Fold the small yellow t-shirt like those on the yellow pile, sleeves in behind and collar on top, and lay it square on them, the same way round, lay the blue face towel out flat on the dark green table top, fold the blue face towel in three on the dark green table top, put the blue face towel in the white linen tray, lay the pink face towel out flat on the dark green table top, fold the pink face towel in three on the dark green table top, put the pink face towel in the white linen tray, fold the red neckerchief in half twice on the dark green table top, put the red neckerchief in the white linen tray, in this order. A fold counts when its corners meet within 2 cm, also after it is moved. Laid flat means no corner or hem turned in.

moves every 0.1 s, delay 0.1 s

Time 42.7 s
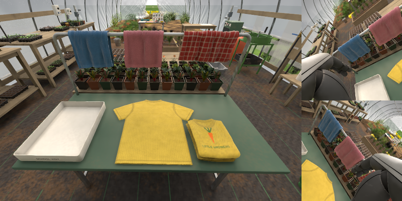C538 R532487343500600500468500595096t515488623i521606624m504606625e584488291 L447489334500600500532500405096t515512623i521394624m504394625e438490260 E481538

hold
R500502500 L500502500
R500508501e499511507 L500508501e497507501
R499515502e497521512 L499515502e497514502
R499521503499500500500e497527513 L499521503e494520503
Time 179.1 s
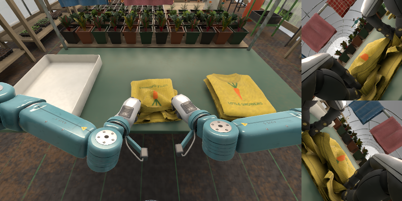C550 R527600320500588547463456582000t515537625i521551626m501551626e610561280 L489600316500588547476546415000t513460624i522450625m505451625e413558292 E500550

hold
R500499499498500500500t504531486i498479490m503490494 L500499499497500500500t505470486i497520490m500509495
R500498498496501500500t502516493i499493496m503499497 L500498498495500500500t504486494i498507496m500499498
R500497497493501500500t500498498i500508499m502511499 L500498497493500500500t502504499i499490500m500489499
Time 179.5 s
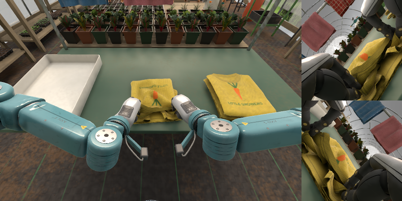C550 R527600319500589545463458583000t515537625i521552626m501551626e610561280 L489600316500589545476544413000t513460624i521450625m504451625e413558292 E500550

R500497495491500500500t500491500i500514501m501513500 L500498495492500500500t503512500i500485500m501485500
R501497494490500500500t500489500i500514499m502513500 L500497494492500499500t503514501i500484500m500485501
R501497494490500500500t500491501i500509500m501508500 L500497493492500500500i500490500m500491501e498492501
R501496494490500500500t500497500i500502499m501502500 L499497494491501500500t500503500i500497500m500497500
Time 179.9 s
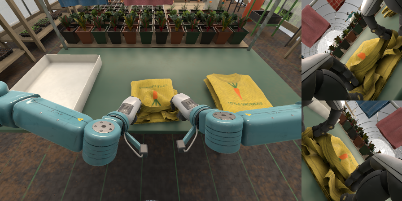C550 R528599317500594533463469588020t515529624i521565625m504565625e610558281 L489599313500594535476534409021t515471624i521435625m504435625e412556292 E500550

R502495494490499500500 L500495494492502500500i500501500
R502495495491499500500e504487501 L499494495493503501500m500501500
R503493497493499500500 L498493496494503501500
R503492498495499500500 L497492498495503501500
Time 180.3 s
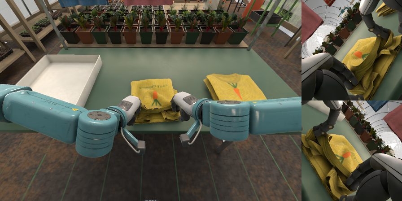C550 R528598314500598520462481591023t515528624i521566625m504566625e612553281 L489597311500597524472523407023t515472624i521435625m504434625e410553292 E500550

R502492498495499500500 L497492498496503500500
R502492499496499500500 L497492498496503500500
R502492499496499500500 L497492499496503501500
R503492499496499500500 L497492499497502501500
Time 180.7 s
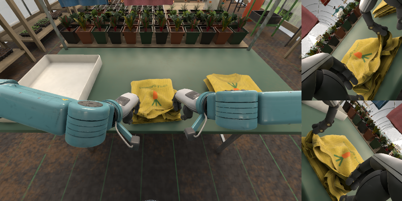C550 R530594313500599514461487591022t515528624i521566625m504565625e613549281 L487594310501598517468517407022t515472624i521435625m504434625e407549290 E500550

R503493499 L497494499498502500500
R502495499498500500500 L498495500498501500500
R501496500498500500500 L499496500498501500500
hold
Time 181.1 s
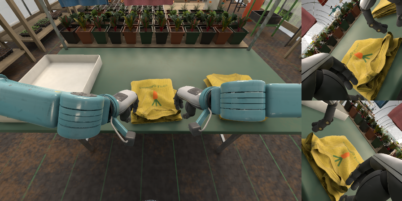C550 R530591312500600510460491591022t515528624i521566625m504565625e614547280 L486591309501599514466513407022t515472624i521435625m504434625e405547290 E500550

hold
hold
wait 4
R498496502499503500500t500496500i500504500m500505500 L494497501500501501500t500504500i500496500m500496500
R496492506499507500500t500490500i500510500m500510500 L487494502499502501500
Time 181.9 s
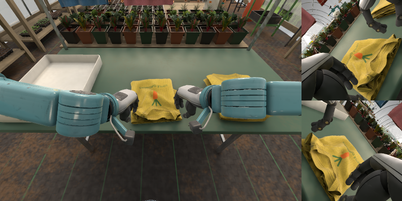C550 R530591313500600509460492591023t515528624i521566625m504566625e614547280 L486591309500599513465513407023t515472624i521435625m504434625e404546289 E500550

R491490511498512500500t500485500i500515500m500515500 L479490507498503500500
R488489514498515501500t500482500i500517500m500517500 L475488511498504500500e471486479
R486490517498515501500t500482500i500518500m500518500 L473488516498504501500
R485493518498515501500t500482500i500517500m500518500e472494518 L474489518498503501500
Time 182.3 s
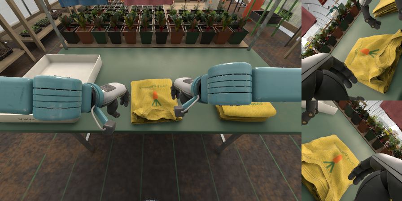C550 R527586317500600506478494597057t515511624i521583625m504583625e607545286 L477587312500599511461510409030t515476624i521431625m504431625e395542283 E500550

R486496517498515501500t500486501i500516500m500518500e472494516 L477491518498503500500
R488499514499516500500t500486499i500511500m500514500 L481493517499503500500
R489502512499516500500t500490498i500506499 L484495517
R489501512499515500500i500504499 L486495518500502501500
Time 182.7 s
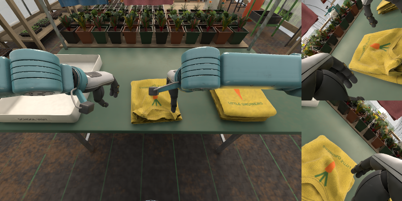C550 R521585324501600503501497600096t515492624i521603625m504604626e595543293 L468583320500600509457508410030t515476624i521431625m504431625e386539275 E500550

R489502512500515500500 L486495520
R489503512500516500500t500499500m500501500 L487495522500502500500
R488504513500516500500e474495507 L487496525500502500500
R487504513499515501500e475488506 L486497527500502500500
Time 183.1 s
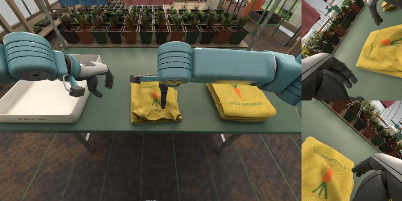C550 R516586329501600502524498597096t515487623i521605624m504606626e584544297 L462581329500600508454507412030t515476624i521431625m504431625e384538272 E500550

R486504514499515501500e473487506 L486497529500502500500
R486506514500515500500e471489505 L487497530500502500500
R486506514500514500500e472489503 L488496530501502500500
R487505513500513500500e473490502 L488496527
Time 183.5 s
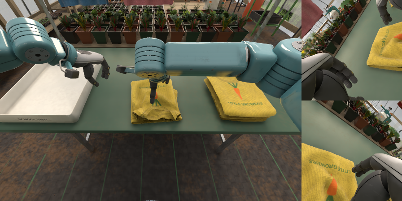C550 R510589335501600500545499589096t515488623i521606624m504606626e572539300 L456580342500600508451507413030t515476624i521431625m504431625e385538273 E500550

R490504510500511500500e478495501 L490498521500501500500
R493503508500507500500 L494499516500501500500
R497501504 L498499508
R499501501500501500500 L499500502
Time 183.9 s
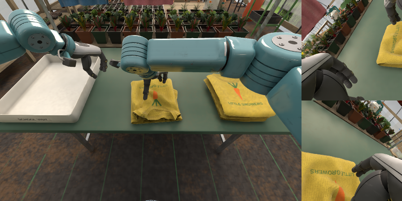C550 R506590339501600500557500582096t515488623i521606624m504606626e563537300 L453579350500600509450507414030t515476624i521431625m504431625e387537275 E500550

R500500500
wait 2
Rt500497499i500504498m500502499
Rt500489495i500513493m500508495
Rt500482489i500520487m500517489
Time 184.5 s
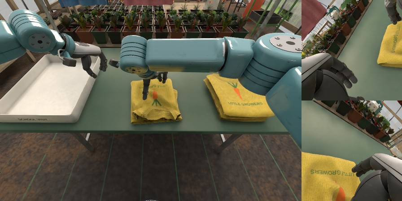C550 R506590339501600500558500582096t515487623i521606624m504607625e562537301 L452579350500600509450508414030t515476624i521431625m504431625e387537276 E500550

Rt501481487i500521485m500518487
Rt501486488m500512491
Rt503492492i500507492m500509492
hold
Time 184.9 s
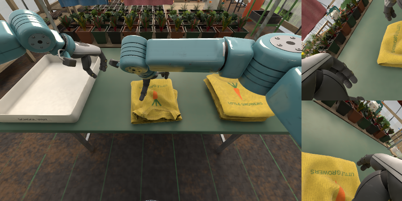C550 R506590339501600500558500582096t516467610i521627610m504625613e562537301 L452579350500600509450508414030t515476624i521431625m504431625e387537276 E500550

Rt498499499
R500501500t498500500i500501500
R500506500t498500500
R500512500
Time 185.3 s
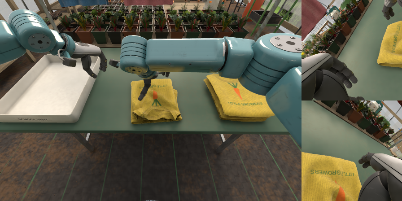C550 R506590339501600500558500582096t516464607i521630607m504630608e562537301 L452579350500600509450508414030t515476624i521431625m504431625e387537276 E500550

R500518501500500501500
R500522501
R500522500
R500521500
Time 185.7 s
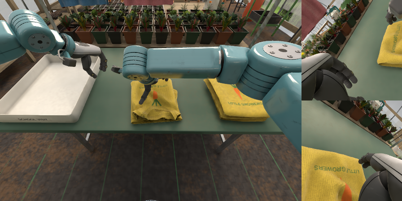C550 R506597340500600500558500582096t515464606i521630607m504630608e562542301 L452579350500600509450508414030t515476624i521431625m504431625e387537276 E500550

R500516500
R500511500
R500506500
hold
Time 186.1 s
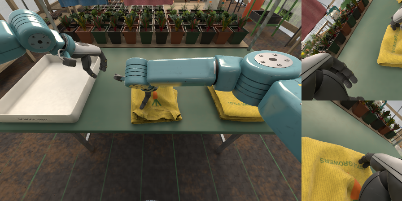C550 R506604340500600500558500582096t515464606i521630607m504630608e562546300 L452579350500600509450508414030t515476624i521431625m504431625e387537276 E500550

hold
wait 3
R500501500
R500503500
R500505500
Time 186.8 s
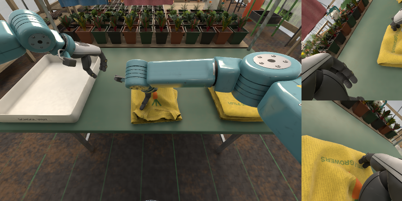C550 R506605340500600500558500582096t515464606i521630607m504630608e562546300 L452579350500600509450508414030t515476624i521431625m504431625e387537276 E500550

R500505500
R500505500
hold
hold
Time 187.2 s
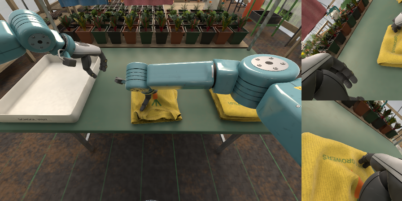C550 R506607340500600500558500582096t515463606i521630607m504630608e562547300 L452579350500600509450508414030t515476624i521431625m504431625e387537276 E500550

R500501500
R500502500
Ri500499500
R500502500
R500502500m500500501
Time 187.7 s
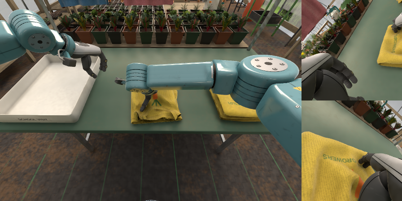C550 R506608340500600500557500582096t515463606i521630607m504631608e562548300 L452579350500600509450508414030t515476624i521431625m504431625e387537276 E500550

R500502500
R500502500
hold
R500502500m500499501
Rt499501500
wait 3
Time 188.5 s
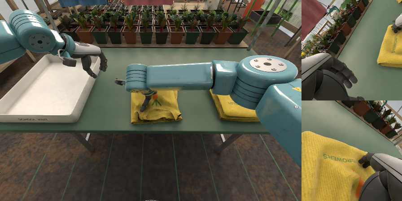C550 R506608340500600500558500582096t515464606i521630607m504631608e561548300 L452579350500600509450508414030t515476624i521431625m504431625e387537276 E500550

R500502500500499501500
R500502499500496501500m500498500
R500502500499493501500t501500500
R500502500499490500500
R501502500499488500500i501499501m501499501
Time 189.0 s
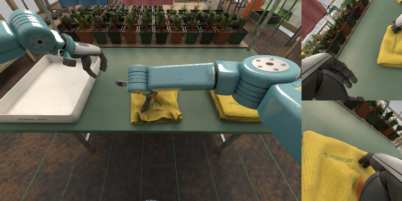C550 R506608340500600501553500585096t515464606i521630607m503630608e563548300 L452579350500600509450508414030t515476624i521431625m504431625e387537276 E500550

R501502501499487501500
R501502501499486501500
R500502500499486501500t500500501
R501502500499486500500m502499502
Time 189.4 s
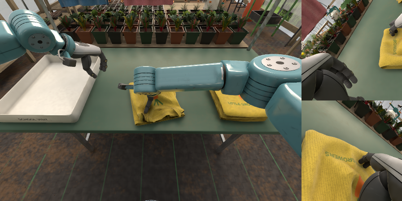C550 R507608340500600501537500593096t516464606i521630607m503630607e568547300 L452579350500600509450508414030t515476624i521431625m504431625e387538276 E500550

R501503501499486500500t499500501
R500503501499486501500
R500502500499486501500
R501502500499486501500t499501500m501498501
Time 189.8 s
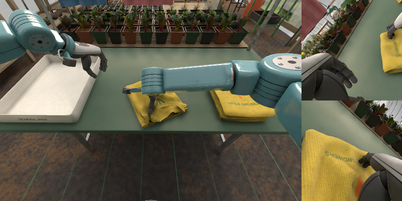C550 R507608340500600501519499598096t516463607i521630607m504631608e573547300 L452579350500600509450508414030t515476624i521431625m504431625e387538276 E500550

R501503500499487500500t499501500
R500503500499490500500i500499501
hold
hold
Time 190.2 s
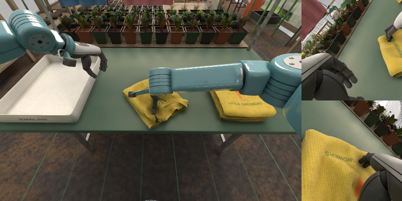C550 R507608340500600501502499600096t515464606i521630607m504630608e577546299 L452579350500600509450508414030t515476624i521431625m504431625e387538276 E500550

hold
hold
hold
hold
Ri500498501
hold
hold
hold
Rt499500500
Ri501499501
hold
hold
Ri500499501
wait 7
Ri500499500
Rt500501501
hold
Ri500500501
Rm501499501
hold
hold
hold
R500503500499497500500
R501503500499494500500i500499500
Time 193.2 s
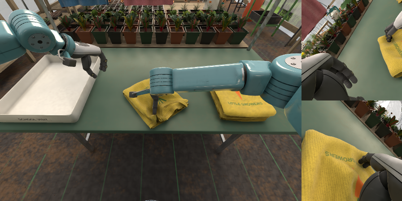C550 R507608340500600501501499600096t515464606i521630607m504631608e578546299 L452579350500600509450508414030t515476624i521431625m504431625e387538276 E500550

R501503500499491500500
R501503501499489500500
R501503501499487500500i501499500
R502503501498485500500t499500500
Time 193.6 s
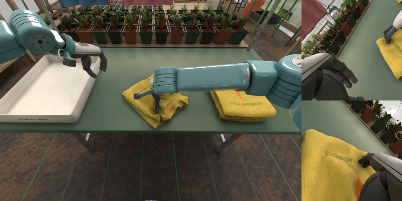C550 R507608341500600501488499599096t515464606i521630607m504630608e581546298 L452579350500600509450508414030t515476624i521431625m504431625e387538276 E500550

R502503501498484500500
R502503501499483500500
R502503501499483500500i500499501
R501503501499484501500
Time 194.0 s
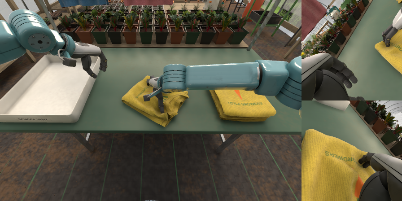C550 R508609341499600501466499594096t515464606i521630606m504631608e585545297 L452579350500600509450508414030t515476624i521431625m504431625e387537276 E500550

R501503501499484500500
R502503501499484500500
R502503501499484500500i500499501
R502503501499483500500
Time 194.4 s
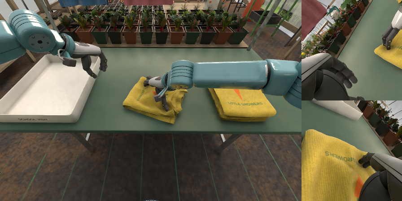C550 R509609342499600501446499584096t515464606i521630607m504631608e589545296 L452579350500600509450508414030t515476624i521431625m504431625e387537276 E500550

R502503501499483500500
R502503501499484500500
R502503500499484500500
R502503500499484500500
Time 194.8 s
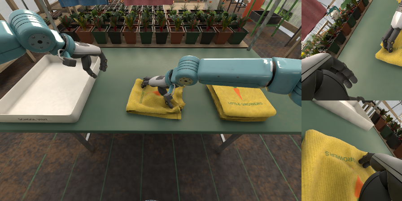C550 R509609343498600500428498569096t515464606i521630607m504631608e591544295 L452579350500600509450508414030t515476624i521431625m504431625e387537276 E500550

R502503500499484499500
R502503500499484499500
R501503500499483500500
R501504500500483500500i501499501
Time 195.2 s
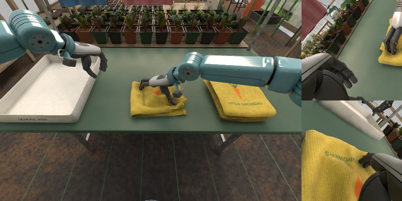C550 R510609343498600500414499551096t515464606i521630607m504631608e592545295 L452579350500600509450508414030t515476624i521431625m504431625e387537276 E500550

R501504499500483500500
R502503499499484499500
R502503499499484499500t499501500
R502504499500483500500m500498501
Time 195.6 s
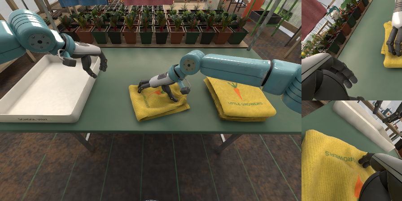C550 R510609343498600499405498530096t515463606i521630607m504631608e591548295 L452579350500600509450508414030t515476624i521431625m504431625e387537276 E500550

R502504499500483500500
R502503499499484499500
R502503499499484499500t499501501
R502503499500483500500
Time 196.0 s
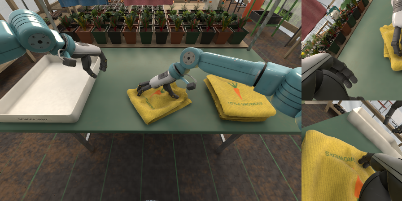C550 R511609343498600499400498508096t515463605i521630607m504630608e588552296 L452579350500600509450508414030t515476624i521431625m504431625e387537276 E500550

R502503498500483500500t499501501
R502504498500484499500t499501501
R501504498500484499500m501499501
R502503499500483500500
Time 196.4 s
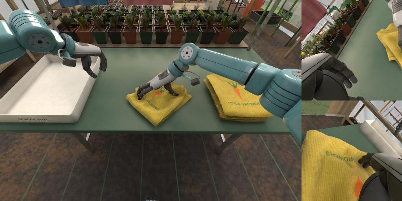C550 R512609342498600499401498485096t515463606i521629607m504630608e583554297 L452579350500600509450508414030t515476624i521431625m504431625e387537276 E500550

R502503499500483500500
R502503498500484499500
R502503498500484499500i500500501
R502503499500483500500
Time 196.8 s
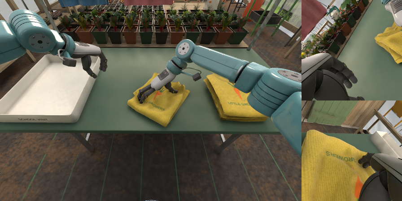C550 R512609342498600499407498463096t515463606i521629607m504630608e576554298 L452579350500600509450508414030t515476624i521431625m504431625e387537276 E500550

R502503498500483500500i500500501
R502503498500484500500i500499500
R502503498500484499500
R501503498500483499500
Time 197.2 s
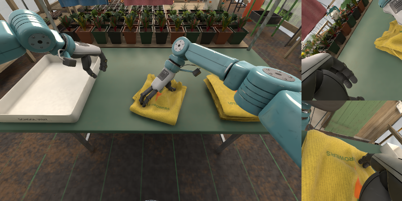C550 R513609341498600498418497443096t515463606i521630608m504630608e568554299 L452579350500600509450508414030t515476624i521431625m504431625e387537276 E500550

R501503498500484500500t498501501i501500499m501499501
R502503498500486500500
R502502499500488500500
R501503499500490500500
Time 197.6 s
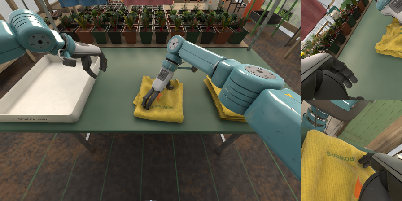C550 R513609340498600498432497427096t515463606i521630606m504630608e557552299 L452579350500600509450508414030t515476624i521431625m504431625e387537276 E500550

R501503499500494499500i500500501
hold
hold
R501503499499499500500
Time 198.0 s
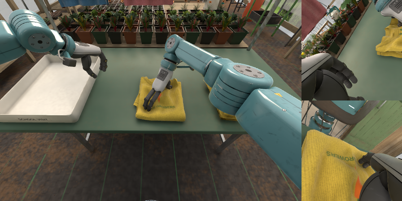C550 R513609340499600498437498423096t515464606i521630607m504630608e551551299 L452579350500600509450508414030t515476624i521431625m504431625e387537276 E500550

hold
R500503499500499500500
Rt499501501i500499501
hold
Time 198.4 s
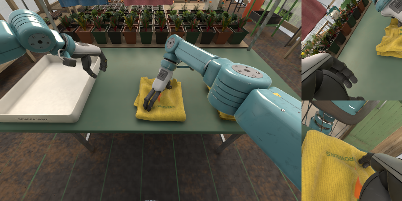C550 R513609340499600498437498422096t515464606i521630607m504630608e550551298 L452579350500600509450508414030t515476624i521431625m504431625e387537276 E500550

Ri500499500
hold
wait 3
R501495500500500499500
R501489499501502499500
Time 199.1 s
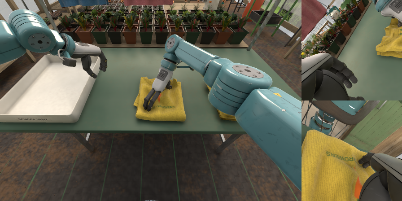C550 R513608340499600498437498422096t515464606i521629607m504630608e550551299 L452579350500600509450508414030t515476624i521431625m504431625e387537276 E500550

R502483499501504499500t500501501m500500499
R503478500501506499500t501500500m499501499
R503479501501509500500i500501500
R505484502500513500500
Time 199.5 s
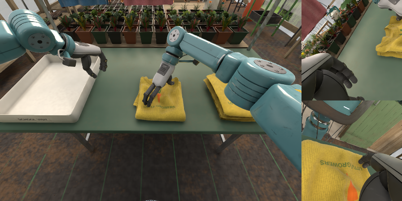C550 R514601340500600500432500427096t515464607i521629607m504630608e560549300 L452579350500600509450508414030t515476624i521431625m504431625e387537276 E500550

R508487503499516500500
R508487504500516500500
R508487504500515501500
R509488505500513501500e521493498
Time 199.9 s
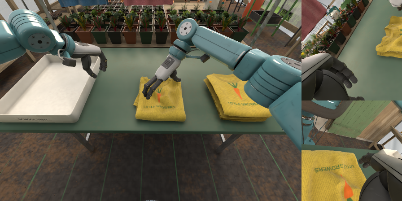C550 R517595341501600500417500444096t515464607i521630607m504630608e572548300 L452579350500600509450508414030t515476624i521431625m504431625e387537276 E500550

R508491504500510500500
R505493503500507500500
R502497501500504500500
R501499501
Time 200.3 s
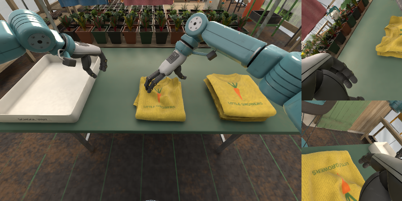C550 R520591343500600500410500456096t515464607i521630607m504630608e579545299 L452579350500600509450508414030t515476624i521431625m504431625e387537276 E500550

hold
R500500500
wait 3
R500501499
hold
hold
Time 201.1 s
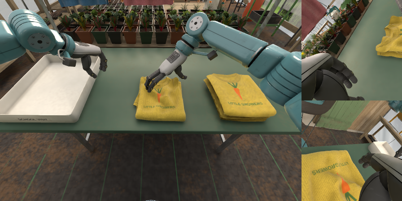C550 R520591343500600500410500457096t515464607i521630607m504630608e579545299 L452579350500600509450508414030t515476624i521431625m504431625e387537276 E500550

hold
Ri500499501
Rt500504505i500493507m500497504
Rt501511511i500487512m500491509
Rt499519514i500481514m500481514
Rt501519511i500481511m500480513
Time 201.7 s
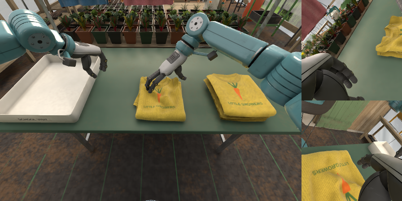C550 R520591343500600500410500457096t515468612i521625613m504627612e579545299 L452579350500600509450508414030t515476624i521431625m504431625e387537276 E500550

Rt500513506
Rm500492504
Rt500503501
hold
